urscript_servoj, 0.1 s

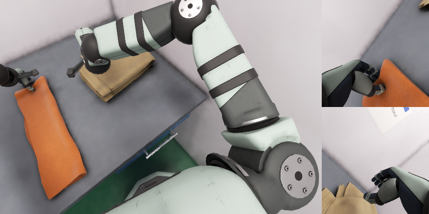R joints 115 4 59 86 48 49 -14, 668 5 971, 64 1 -77, 77 2 64, 33, tips 13 16 105, 17 62 105, 3 62 105, -10 63 103. L joints 91 28 85 47 54 14 -64, 705 279 837, 2 0 -100, -98 -17 -2, 21, tips 12 -21 105, 18 -54 106, 4 -55 105, -11 -53 102. Torso joints 643. Base. Head -26 60. Camera 113 -28 1359, 44 -22 -87, -44 -90 0
servoj([2.0038, 0.0773, 1.0337, 1.5037, 0.8322, 0.8555, -0.2469]) # right
rq_move(150) # right
set_thumb([0.013, 0.016, 0.105]) # right
set_index([0.017, 0.062, 0.105]) # right
set_middle([0.003, 0.062, 0.105]) # right
set_ring([-0.010, 0.063, 0.103]) # right
servoj([1.5970, 0.4966, 1.4813, 0.8285, 0.9385, 0.2423, -1.1176]) # left
rq_move(188) # left
set_thumb([0.012, -0.021, 0.105]) # left
set_index([0.018, -0.054, 0.106]) # left
set_middle([0.004, -0.055, 0.105]) # left
set_ring([-0.011, -0.053, 0.102]) # left
set_torso([0.643])
set_base([0.000, 0.000, 0.0000])
set_head([-0.4511, 1.0510])

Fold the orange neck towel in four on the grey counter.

servoj([2.0032, 0.0759, 1.0330, 1.4997, 0.8301, 0.8530, -0.2492]) # right
set_thumb([0.013, 0.017, 0.105]) # right
set_middle([0.004, 0.062, 0.106]) # right
servoj([1.5895, 0.5070, 1.4796, 0.8497, 0.9337, 0.2517, -1.1109]) # left
rq_move(246) # left
set_thumb([0.013, -0.027, 0.105]) # left
set_index([0.018, -0.048, 0.106]) # left
set_middle([0.004, -0.050, 0.105]) # left
set_ring([-0.011, -0.048, 0.102]) # left
set_base([0.000, 0.000, -0.0003])
